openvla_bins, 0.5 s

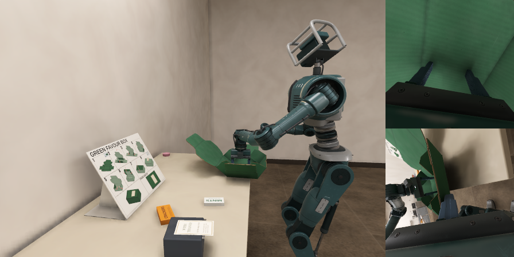R 422 135 1633, -52 66 -54, 19 71 68, 0. L 283 241 1396, 3 99 15, 97 1 -26, 79. Base. Camera 1266, -4 -99 -16

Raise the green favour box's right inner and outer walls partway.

91 103 67 127 124 125 0 128 128 128 128 128 128 184 128 128 128
